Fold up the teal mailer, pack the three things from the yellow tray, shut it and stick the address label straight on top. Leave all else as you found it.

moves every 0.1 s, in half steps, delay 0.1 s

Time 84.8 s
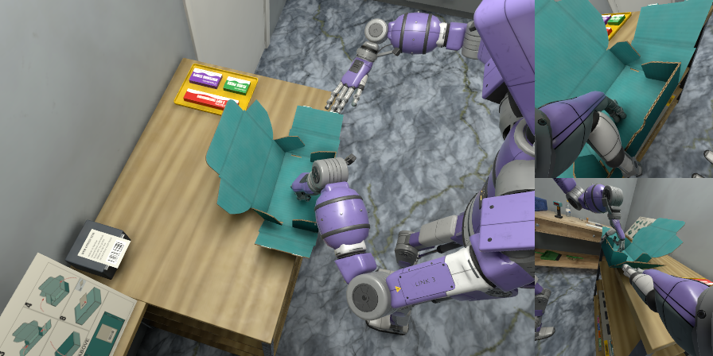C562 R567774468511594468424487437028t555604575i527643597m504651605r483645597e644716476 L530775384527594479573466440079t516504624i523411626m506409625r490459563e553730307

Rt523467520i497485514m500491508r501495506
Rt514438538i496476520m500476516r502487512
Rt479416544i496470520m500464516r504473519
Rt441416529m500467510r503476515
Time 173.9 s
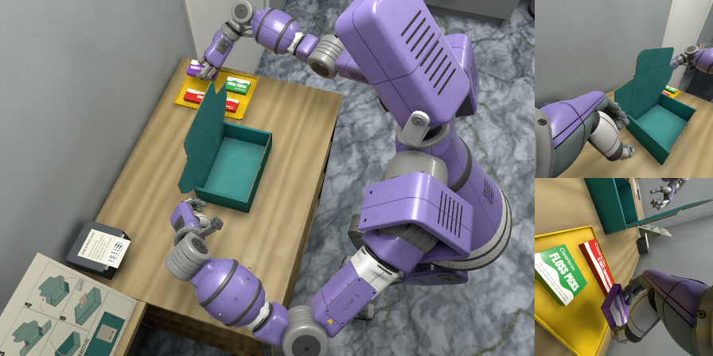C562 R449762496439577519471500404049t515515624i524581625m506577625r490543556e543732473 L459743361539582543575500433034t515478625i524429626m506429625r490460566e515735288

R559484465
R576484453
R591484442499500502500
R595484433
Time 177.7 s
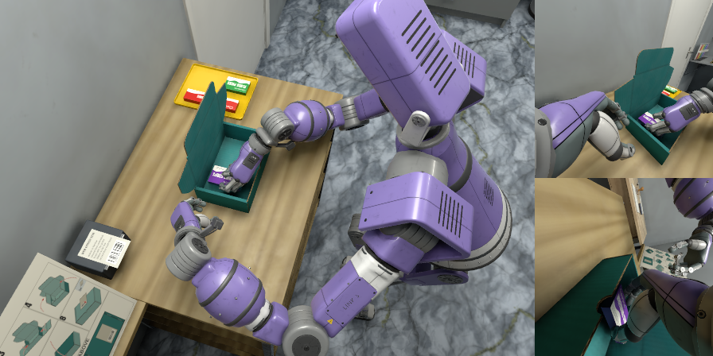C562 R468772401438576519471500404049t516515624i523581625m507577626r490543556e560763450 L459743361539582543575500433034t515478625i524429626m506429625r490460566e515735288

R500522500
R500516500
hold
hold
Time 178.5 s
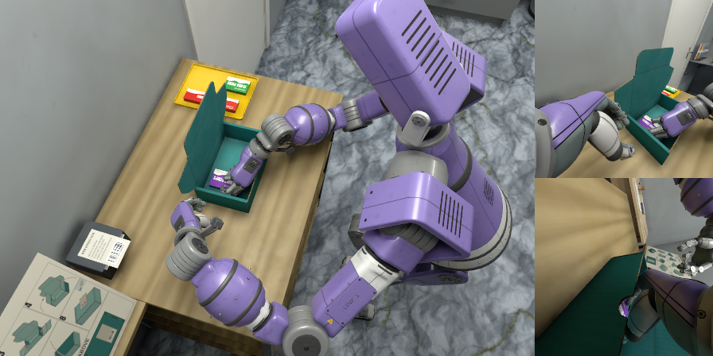C562 R468777401438576519471500404049t516515624i523581625m507577626r490543556e562764450 L459743361539582543575500433034t515478625i524429626m506429625r490460566e515735288

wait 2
Rt500506500i500497500m500498500
R500502500t500501500i501500500m501500500
Rt500499500i500501500m500501500
Rt500499500i500502500m500502500
Rt500498500i499502500m500503500
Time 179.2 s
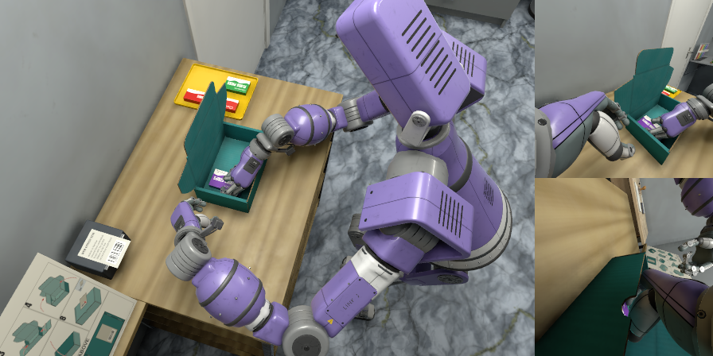C562 R468777401438576519471500404052t516513625i523582625m507577626r490543556e562764450 L459743361539582543575500433034t515478625i524429626m506429625r490460566e515735288

Rt500497500i500503500m500504500
Rt500494500i500506500m500511500r500498504
Ri501503500m500510500r500499505
Rm500505500r500499505
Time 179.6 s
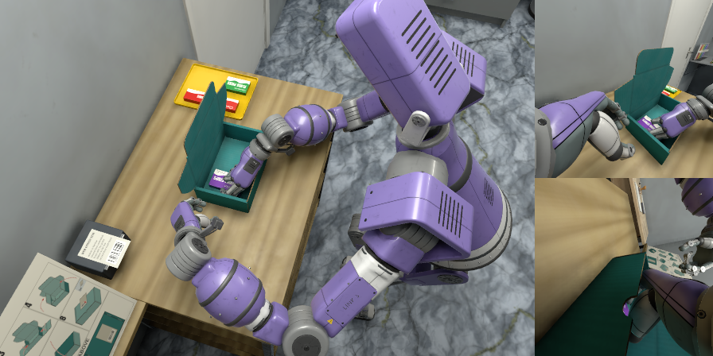C562 R468777401438576519471500404065t515508625i523588625m507587626r490542559e562764450 L459743361539582543575500433034t515478625i524429626m506429625r490460566e515735288

Rr500499505
Ri500499500m499499500r500499504
R500498500r500499503
R502470501498500499500m500499500r500499502
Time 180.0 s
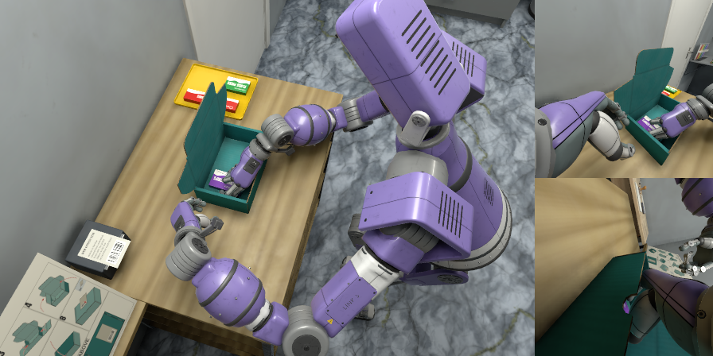C562 R468777401438576519471500404066t515507625i524587625m506588626r490541564e562764450 L459743360539582543575500433034t515478625i524429626m506429625r490460566e515735288

R504420502499500497500
R510392517498500495500e458472512
R522402549499500493500
R531434584499500493500
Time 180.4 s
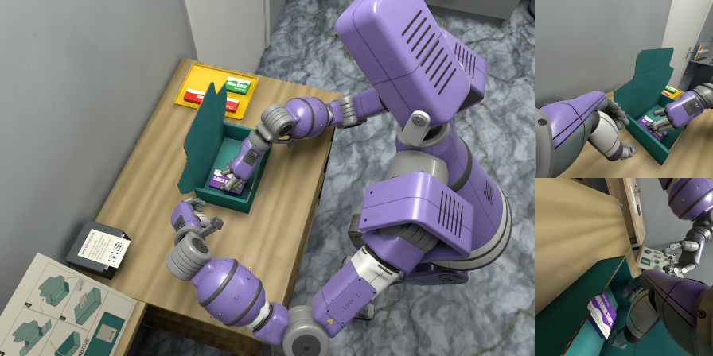C562 R470761403440578518471499404065t516507625i524587625m507587626r490540566e556759453 L459743360539582543575500433034t515478625i524429626m506429625r490460566e515735287

R537470608498500495500
R540494623498500495500
R541504625498500495500e567488571
R540504623498500495500e566484562
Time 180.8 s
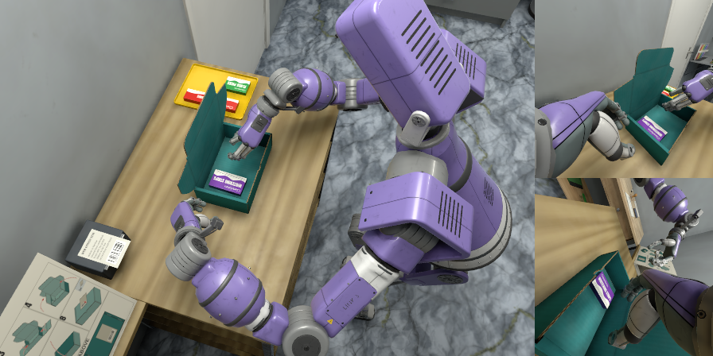C562 R478755425443580517471499404065t515507625i524587625m507587626r490540566e566756468 L459743361539582543575500433034t515478625i524429626m506429625r490460566e515735288

R542504623499500493500e565480560
R534504625499502493500
R524504622499502493500
R500506623
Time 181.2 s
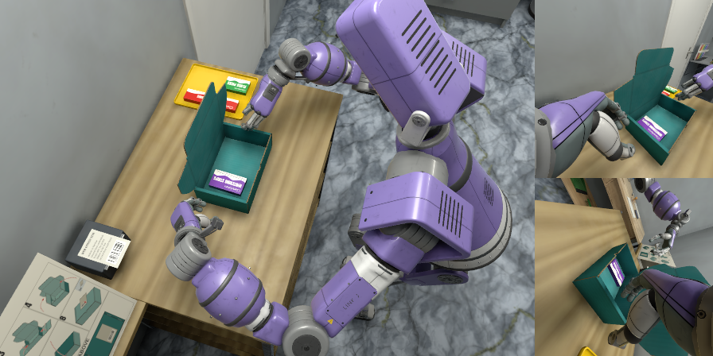C562 R486756451446583516471499404065t515507625i524587625m507587626r490540566e578751480 L459743361539582543575500433034t515478625i524429626m506429625r490460566e515735287

R469508615500500496500
R442512612499500493500
R431518607
R446530597500500496500
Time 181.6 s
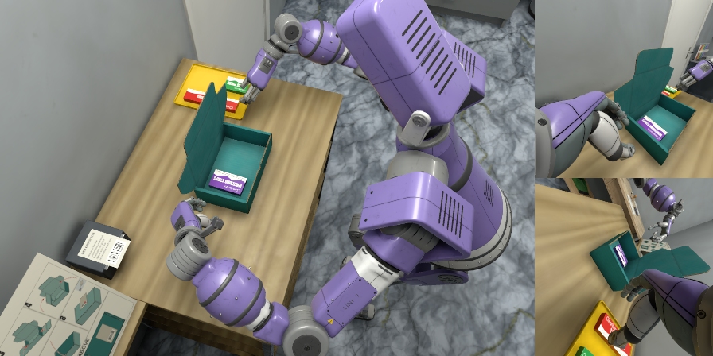C562 R478758475450585514471499404065t515507625i524587625m507587626r490540566e571744484 L459743360539582543575500433034t515478625i524429626m506429625r490460566e515735287

R472538582500502496500
R493534556
R499518526
hold
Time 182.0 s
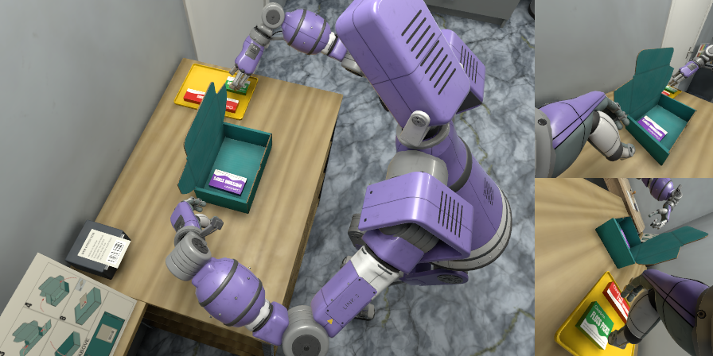C562 R473765489452587514471499404065t515507625i524587625m507587626r490540566e566741484 L459743361539582543575500433034t515478625i524429626m506429625r490460566e515735288

R500500500
hold
hold
R491516505
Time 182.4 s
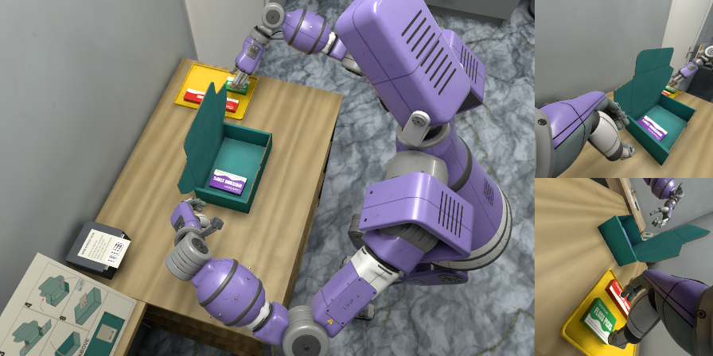C562 R473765490452586514470499404065t515507625i524587625m507587626r490540566e566741484 L459743361539582543575500433034t515478625i524429626m506429625r490460566e515735287

R483532508t500505500i500498500m500497500
R482542507t500501500i500499500m500499500
R487542505t500505500i500497500m500497499
R495534502t499499500i500501500m500501500
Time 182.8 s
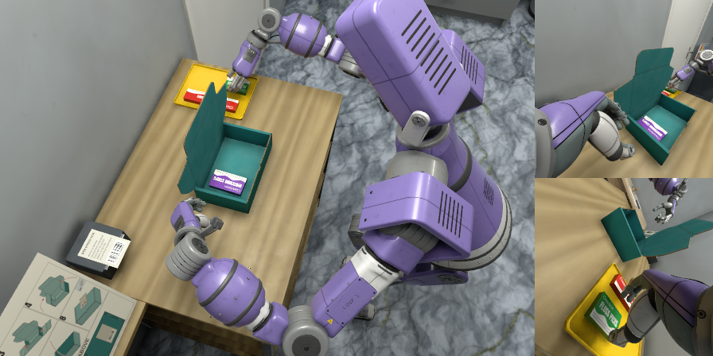C562 R470773491452586514471499404061t516509625i524585625m507585625r490540566e564742482 L459743361539582543575500433034t515478625i524429626m506429625r490460566e515735288

R499526502i500501500m500501500
R500520500
R500516500
hold
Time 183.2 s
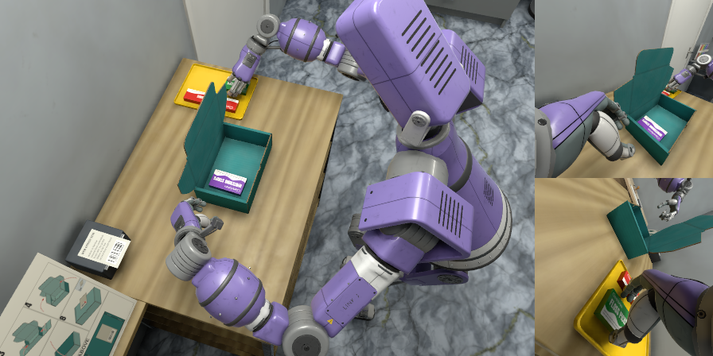C562 R470777491452586514471499404062t515508625i524586625m507586625r490540566e564743481 L459743361539582543575500433034t515478625i524429626m506429625r490460566e515735288

R500504500
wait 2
Rt500504500i500495500m500495500
hold
Rt500504500m500495500
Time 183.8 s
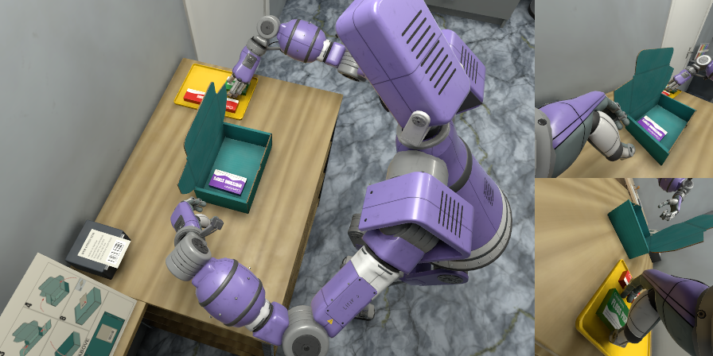C562 R470777491452586514470499404057t515511625i523583625m507582625r490540566e564743481 L459743360539582543575500433034t515478625i524429626m506429625r490460566e515735288

Rt500504500i500495500m500495500
Rt500504500m500495500
Rt500504500i501495500m500495500
Rt500499500i501495500m500500499
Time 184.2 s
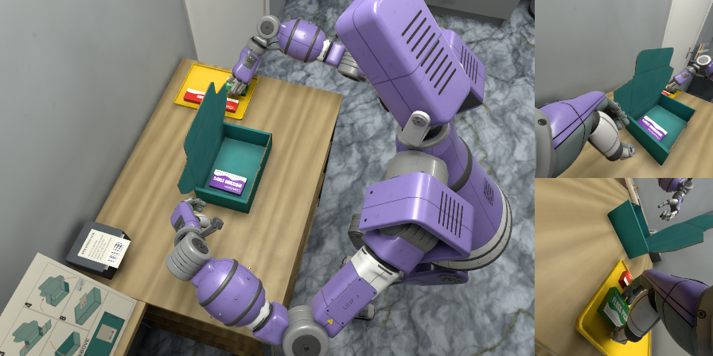C562 R470777491452586514470499404049t515513625i523578625m507577626r490540566e564743481 L459743360539582543575500433034t515478625i524429626m506429625r490460566e515735288

Rm500501500
Rt500502500i500499500m500498500
Rt500508499i500498499m500496499r500500499
Rt501512499i500496500m500494499r500500497
Rt501513499i500495500m500494499
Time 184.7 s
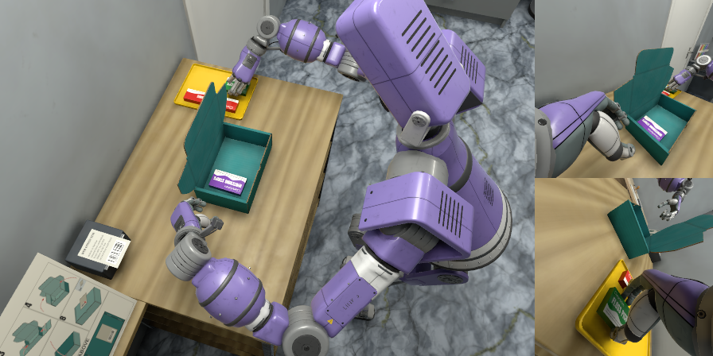C562 R470777491452586514470499404048t515514624i524578625m507577625r490540565e564743481 L459743360539582543575500433034t515478625i524429626m506429625r490460566e515735288

Ri499494500m500493499r500500497
Ri499493499r500500497
Rt500512498
Rr500500497
hold
R502478496i500494499r500501497
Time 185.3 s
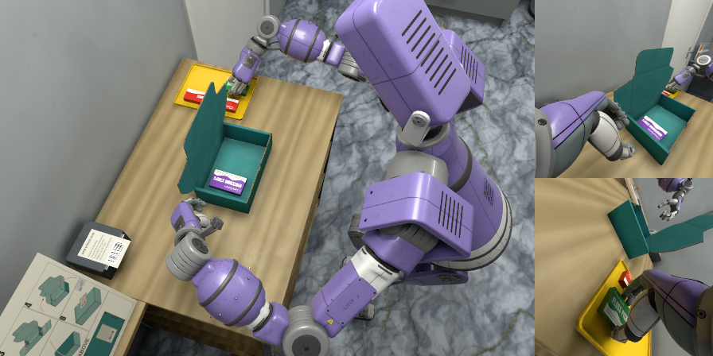C562 R470777491452586514470499404047t515515624i523577625m507576625r490540559e564743481 L459743360539582543575500433034t515478625i524429626m506429625r490460566e515735288

R504436486
R510408467
R521412444500498500500t501511499i499493499r500501499
R537438427
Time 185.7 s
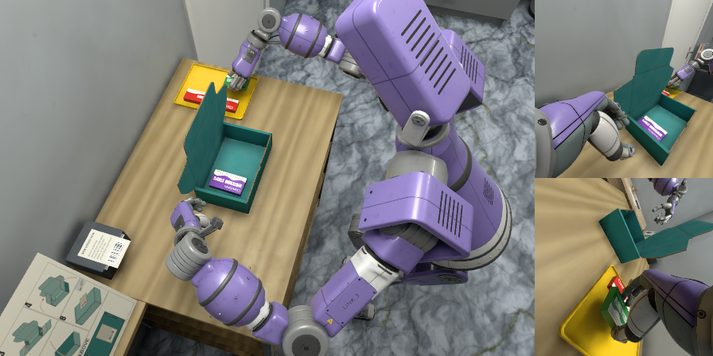C562 R472764487452586515470500405045t515515624i524577625m507574625r490541557e566741483 L459743361539582543575500433034t515478625i524429626m506429625r490460566e515735288

R554460419
R567478414t502512499r500501499e554530498
R568486412
R550492406
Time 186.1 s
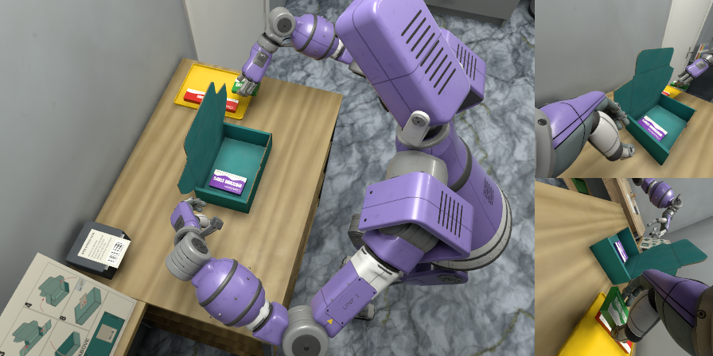C562 R483757470452586515471500404045t515515624i524577625m507574625r490542556e576747483 L459743361539582543575500433034t515478625i524429626m506429625r490460566e515735288

R527496396
R496498391
R470500395
R457502400e434518451
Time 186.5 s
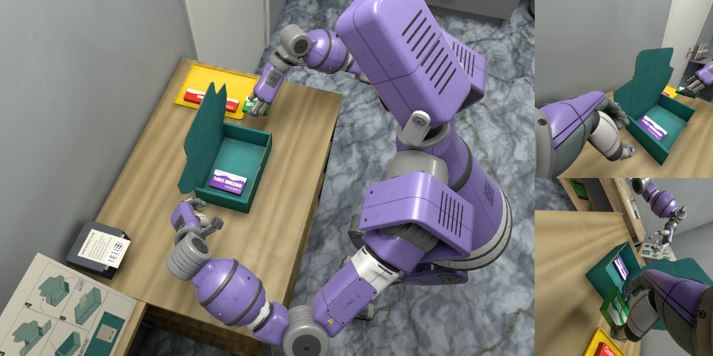C562 R486756449452586515471500404045t515515625i524577625m507574625r490543556e573751478 L459743361539582543575500433034t515478625i524429626m506429625r490460566e515735288

R452504400
R448510400
R445520408
R456522430
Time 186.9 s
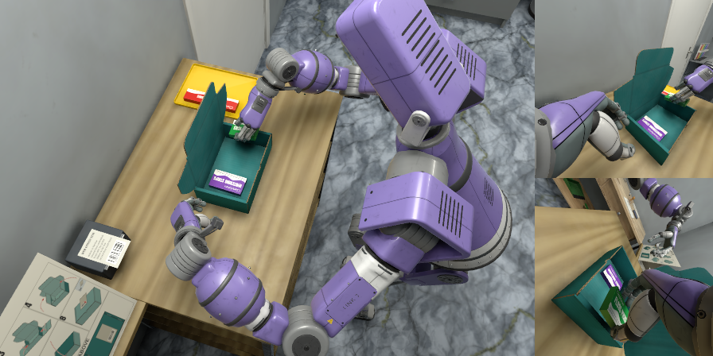C562 R476757428452587514471500404045t515515625i524577625m507574625r490543556e559753467 L459743360539582543575500433034t515478625i524429626m506429625r490460566e515735288

R479514464
R494504493
hold
hold
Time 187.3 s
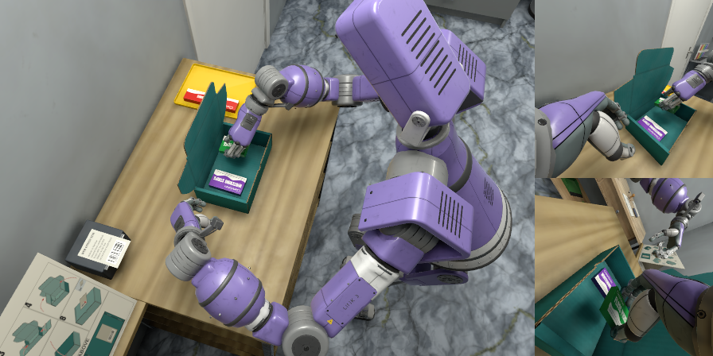C562 R472760422452586514471500404045t515515625i524577625m507574625r490543556e557754464 L459743361539582543575500433034t515478625i524429626m506429625r490460566e515735288

R499526497
R499552493500502500500
R499564493
R498560495
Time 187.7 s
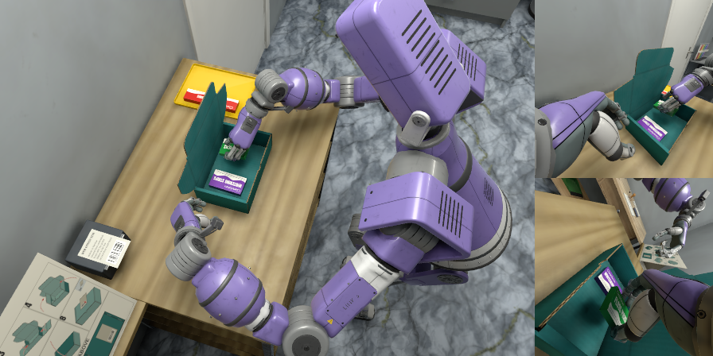C562 R471768421452587515470499405045t515515625i524577625m507574625r490543556e560757462 L459743361539582543575500433034t515478625i524429626m506429625r490460566e515735288

R499546497
R501534498
R500522500
R500520500
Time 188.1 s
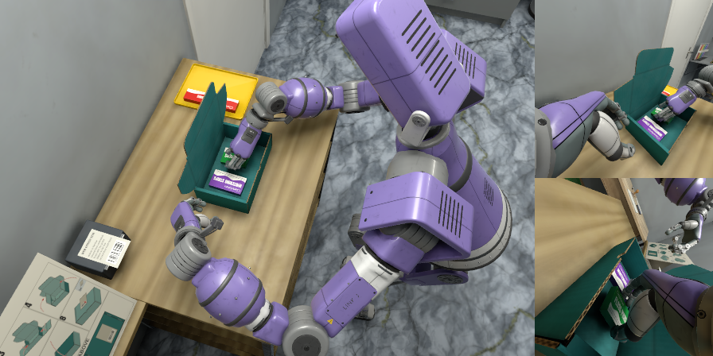C562 R471775420452586515470499405045t515515625i524577625m507574625r490543556e563759461 L459743361539582543575500433034t515478625i524429626m506429625r490460566e515735288

R500512500
hold
hold
Rt500506500i500496500m500498500
Rt500501500i501500500m500499500
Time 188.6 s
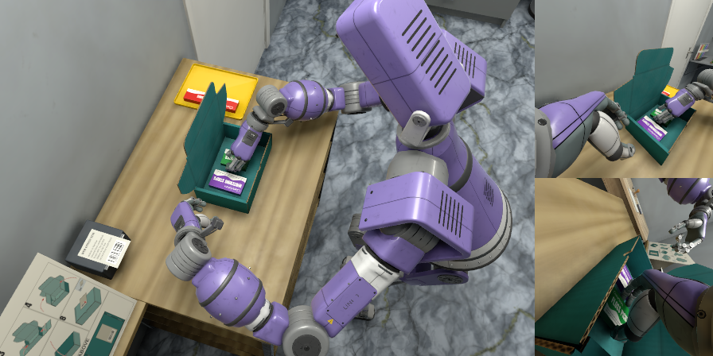C562 R471777420451586514470499405046t515515625i524577626m506574625r490543556e563759461 L459743360539582543575500433034t515478625i524429626m506429625r490460566e515735288

Rt500499500i500501500m500501500
Rt500499500i500502500m500502500
Rt500498500i499502500m500503500
Rt500497500i500503500m500504501
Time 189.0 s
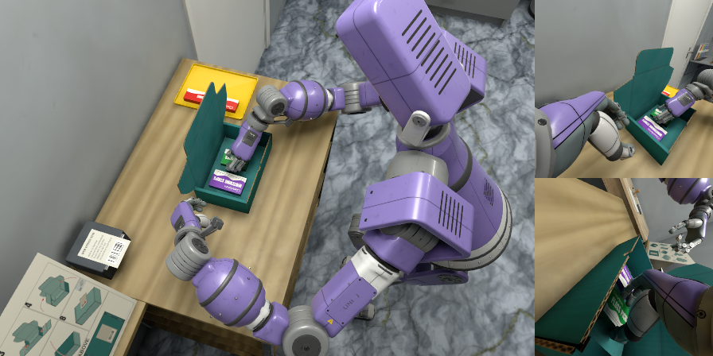C562 R471777420452586514470499405050t515512625i524580626m506576625r490543556e563759461 L459743361539582543575500433034t515478625i524429626m506429625r490460566e515735288

Rt500495500i500505500m500510501r500499504
Rt500497500m500511501r500498506
Rm500506500r500498507
Rm500501500r500499505
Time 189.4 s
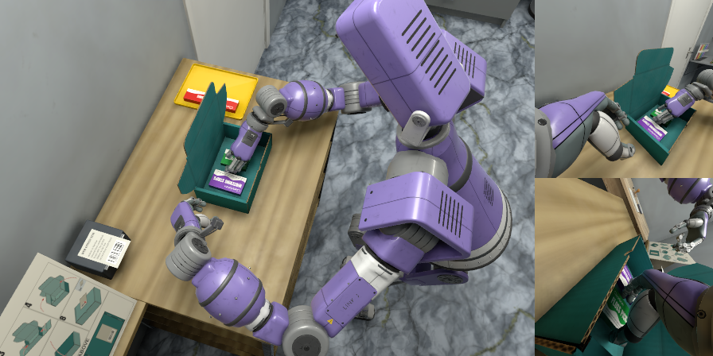C562 R471777420452586515470499405061t515509625i524584626m506586625r490540562e563759461 L459743361539582543575500433034t515478625i524429626m506429625r490460566e515735288

R500498500m500498500r500500504
hold
R502470501e490496498
R504422500r500500501
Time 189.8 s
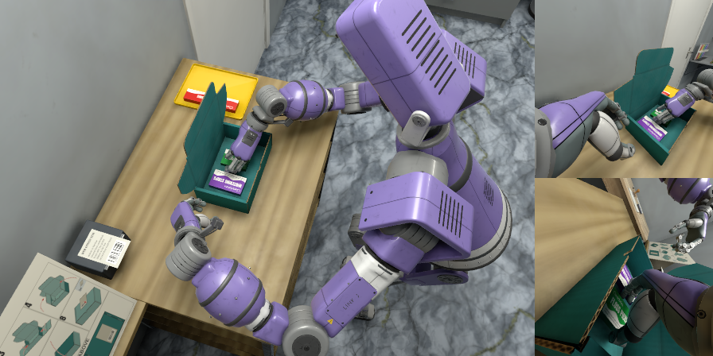C562 R471775420452586515470500405060t515509625i524584626m506584626r490541565e563759461 L459743361539582543575500433034t515478625i524429626m506429625r490460566e515735288

R512394516
R527404547
R539434581
R548470604
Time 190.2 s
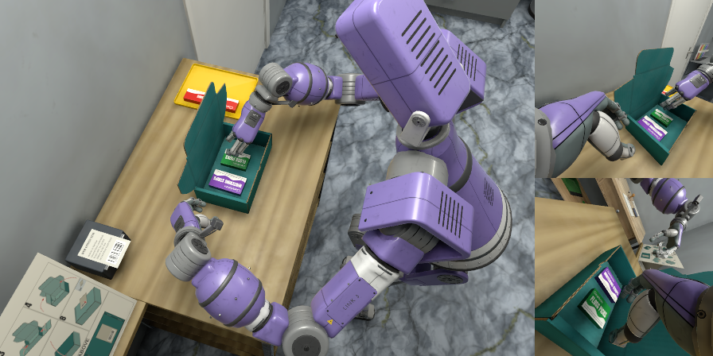C562 R477756431451586515470499405060t515509625i524584626m506584626r490541566e561753469 L459743360539582543575500433034t515478625i524429626m506429625r490460566e515735288

R549496616e569488557
R549506620e574488550
R529506618
R498508617
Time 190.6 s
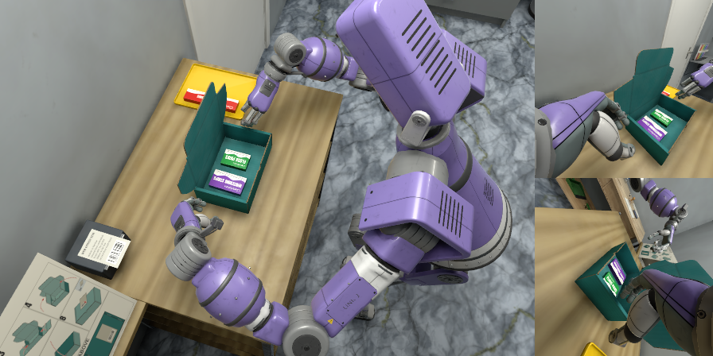C562 R485756453451586514471499404060t515509625i524584626m506584626r490541566e575750480 L459743361539582543575500433034t515478625i524429626m506429625r490460566e515735288

R460512609
R425514591
R400520567
R386526546
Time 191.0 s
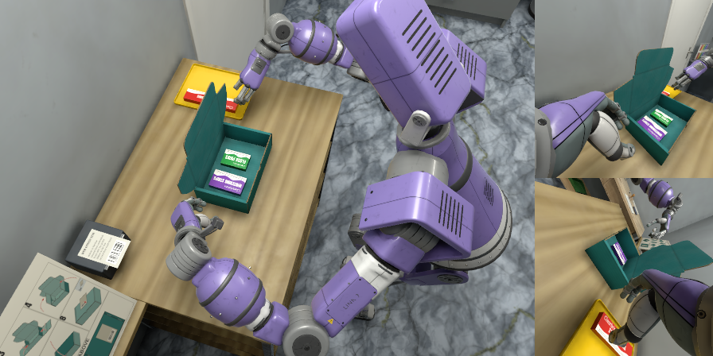C562 R472759472452587514471499404060t515509625i524584626m506584626r490541566e566744481 L459743361539582543575500433034t515478625i524429626m506429625r490460566e515735287

R394530521
R408528505
R436520496
R469508495
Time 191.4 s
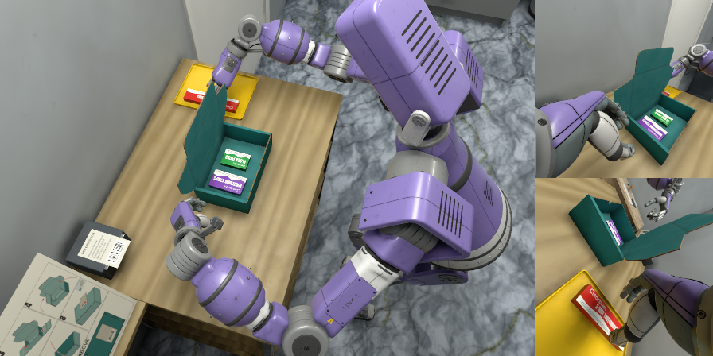C562 R453765475452587514471499404060t515509625i524584626m506584626r490541566e549737475 L459743360539582543575500433034t515478625i524429626m506429625r490460566e515735288

hold
hold
hold
hold
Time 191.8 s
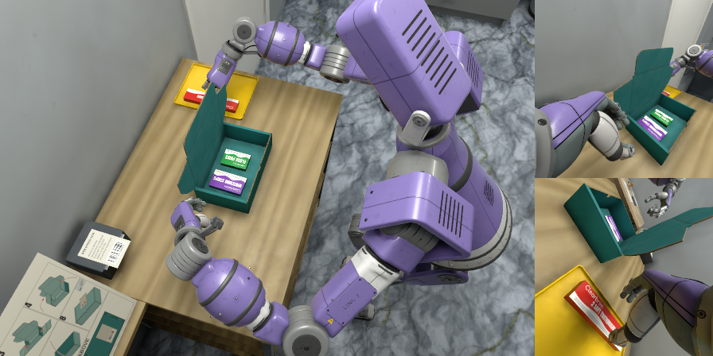C562 R453765475452586514470499405060t515509625i524584626m506584626r490541566e549737475 L459743361539582543575500433034t515478625i524429626m506429625r490460566e515735288

hold
R499502497
hold
hold
hold
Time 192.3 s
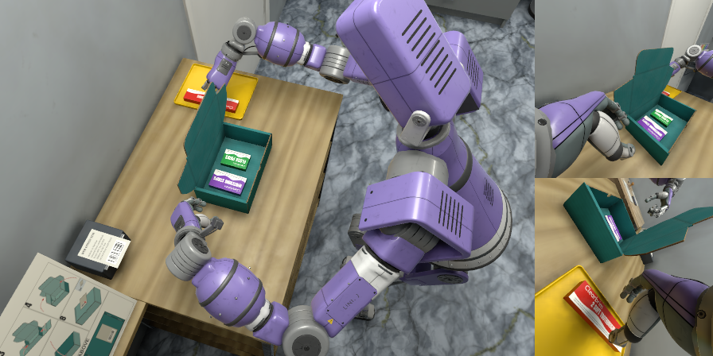C562 R453765475452586515470499405060t515509625i524584626m506584626r490541566e549737474 L459743361539582543575500433034t515478625i524429626m506429625r490460566e515735288

R492516503t500501500i500498500m500497500
R482534505t500503500i500497500
R481544504
R487544505m500498500
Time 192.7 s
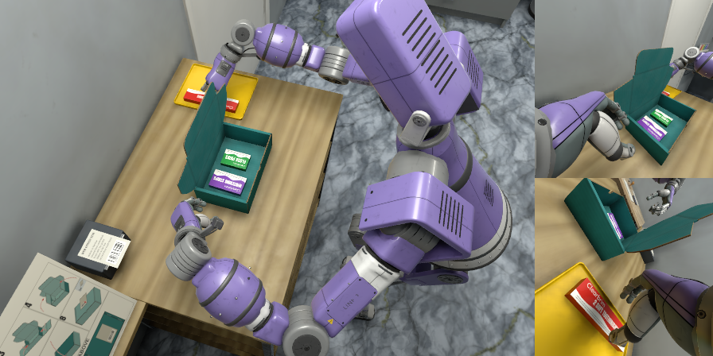C562 R450770475452586514470499404056t515510625i524582626m506582626r490541566e546737472 L459743361539582543575500433034t515478625i524429626m506429625r490460566e515735288

R497536507t500510499i499494500m500494499r500500498
R501526512t500501500i500499500m500499500r500499500
R505516513i500501500m500502500r500500501
R503512512r500500501
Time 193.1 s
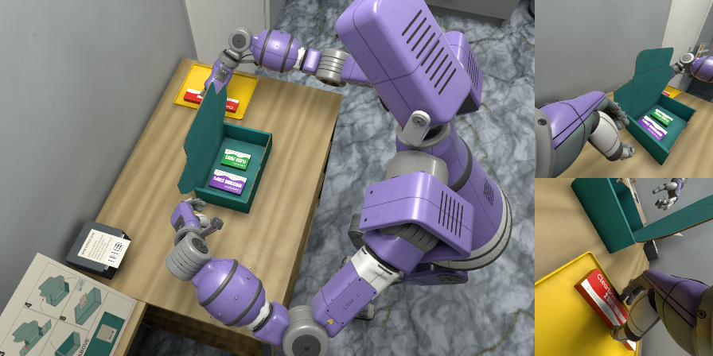C562 R450776477452586514470499404049t515515625i524579626m506579625r490540565e546737471 L459743361539582543575500433034t515478625i524429626m506429625r490460566e515735288

R503506508
hold
hold
hold
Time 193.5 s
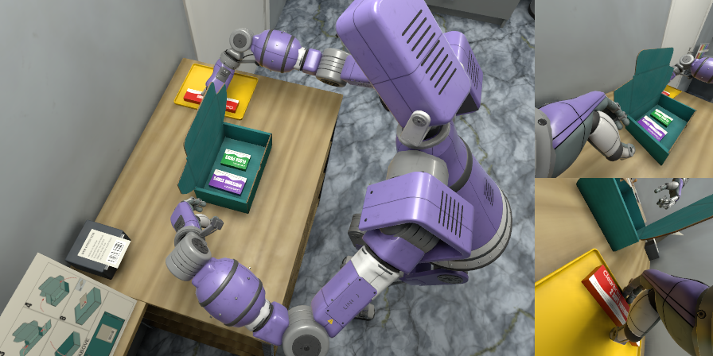C562 R450777478452586514470499405054t515512625i524581626m506581625r490540566e546737472 L459743360539582543575500433034t515478625i524429626m506429625r490460566e515735288

hold
hold
R501502503
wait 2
Ri500500499
hold
Rt500503500i500497500m500497500
Rt500505500i500495501m500495500
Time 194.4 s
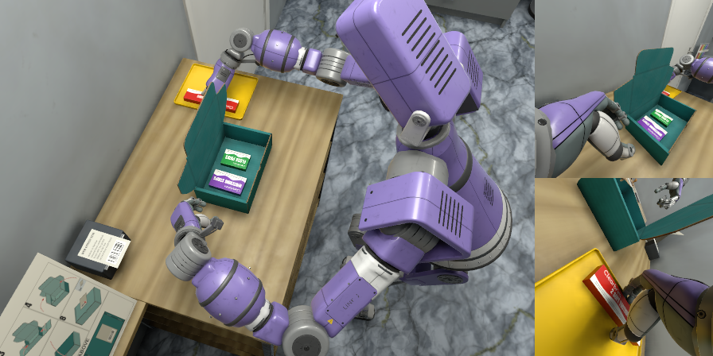C562 R450777479452586514470499405051t515514625i523581625m506580625r490540566e546737472 L459743360539582543575500433034t515478625i524429626m506429625r490460566e515735288

Rm500495500
Rt500505500i501495500m500495500
Rt500505500i501495500m500495500
Ri500494500m500495500
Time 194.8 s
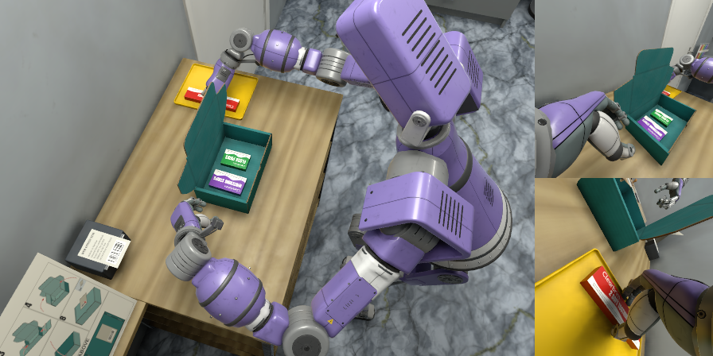C562 R450777478452586514470499405042t515519625i524577626m506574626r490540566e546737472 L459743360539582543575500433034t515478625i524429626m506429625r490460566e515735288

Rt500500499i500494500m500499500
Ri500494500
Rt500503499i500498499m500498499
Rt500508499i500497499m500496499r500500499
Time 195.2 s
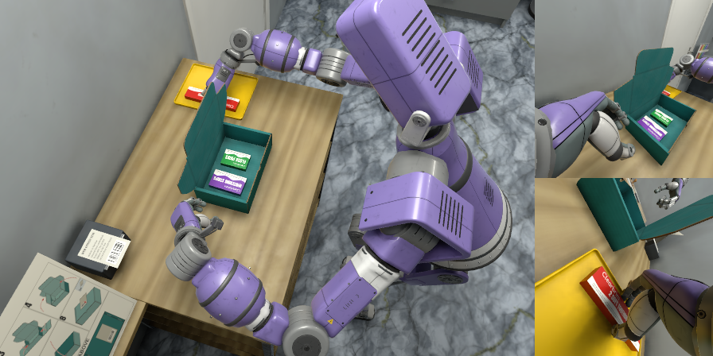C562 R450777478452586514470499405040t515518624i523573626m506573625r490540566e546737472 L459743360539582543575500433034t515478625i524429626m506429625r490460566e515735288

Rt500513499i500496499m500495499r500500497
Rt500514498i500494499m500494498
Rr500500497
Rt501511498r500500497
Rr500500497
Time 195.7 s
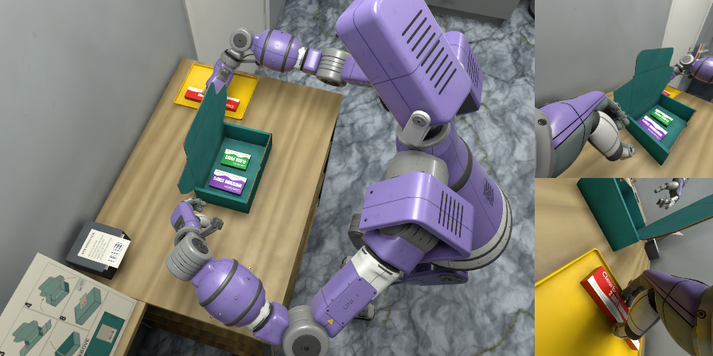C562 R450777479452586514470499405037t515521624i524573625m506573625r490540562e546737472 L459743360539582543575500433034t515478625i524429626m506429625r490460566e515735288

Rr500500497
hold
R504494500r500501497
R523458497
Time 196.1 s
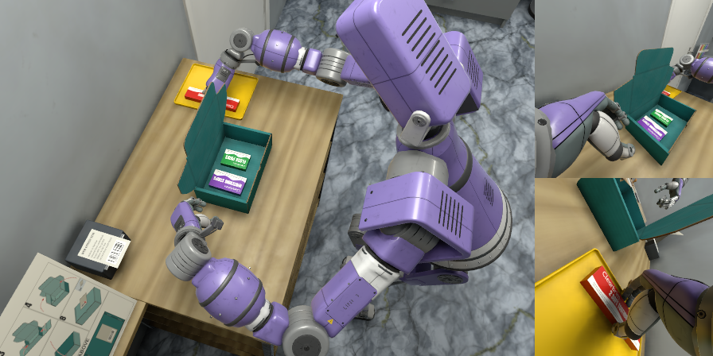C562 R451777478452587514470499405037t516521624i524573625m506572625r490541558e546737472 L459743360539582543575500433034t515478625i524429626m506429625r490460566e515735288

R544420493t500510498m500495499r500501498
R576410486t500509498i499495499r500501499
R595430479500504500500t500510498r500501499
R597454469498516499500t501511498i499494499m500494498r500501499
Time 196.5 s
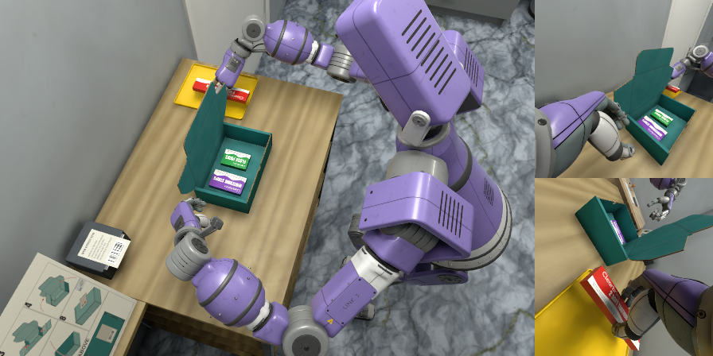C562 R464762476452586516469500405037t515520624i524573625m506572625r490542556e560742479 L459743361539582543575500433034t515478625i524429626m506429625r490460566e515735288

R587468457498530499500t501512498
R581478446498542499500e580538503
R575484439498548499500e567538492
R561490435498550499500e543536482
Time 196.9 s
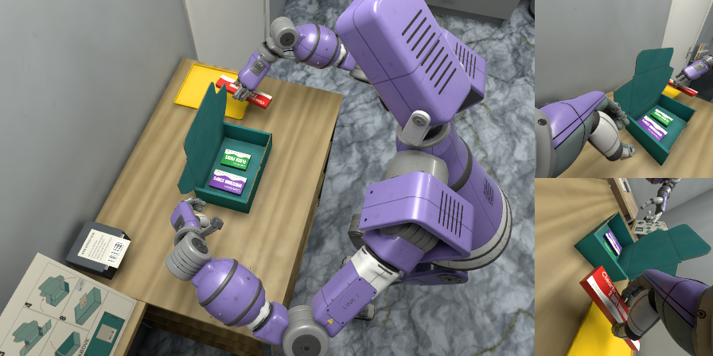C562 R481757467458586528445500416037t516520624i523572625m507572625r490543556e576749481 L459743360539582543575500433034t515478625i524429626m506429625r490460566e515735288

R546492431500550500500
R526494422500550500500
R505496415498550499500
R484498408498550499500
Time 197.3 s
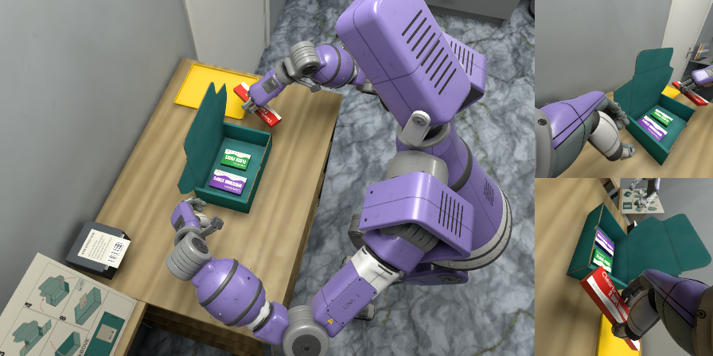C562 R488756449472587541417500445037t516520624i523572625m507572625r490543556e574756473 L459743361539582543575500433034t515478625i524429626m506429625r490460566e515735288

R469498403500550500500
R459500401500550500500
R457500400500550500500e403496402
R456502397500550500500e406480406
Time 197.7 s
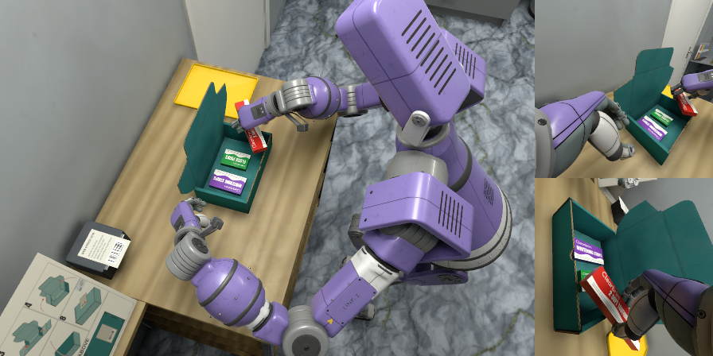C562 R481756432487587548404500473037t516520624i523572625m507572625r490543556e555759454 L459743361539582543575500433034t515478625i524429626m506429625r490460566e515735288

R451504397500548500500e416472399
R448514400500542500500e432472398
R451522413499532502500e444468423
R469518447501518503500e467476461
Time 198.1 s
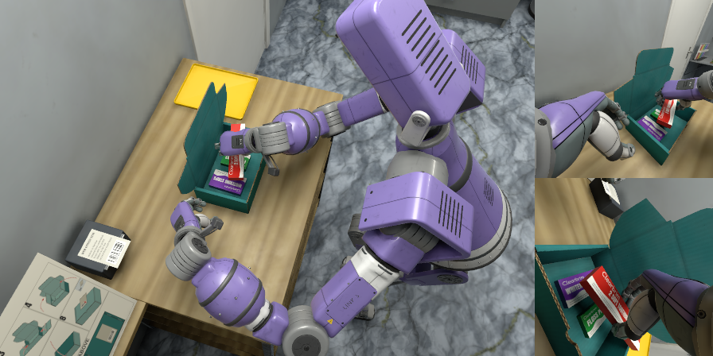C562 R472759411502587550400500503037t516520624i523572625m507572625r490543556e540752434 L459743360539582543575500433034t515478625i524429626m506429625r490460566e515735288

R486508483
hold
R501502503498498499500t501508499i500496500m499496499
hold
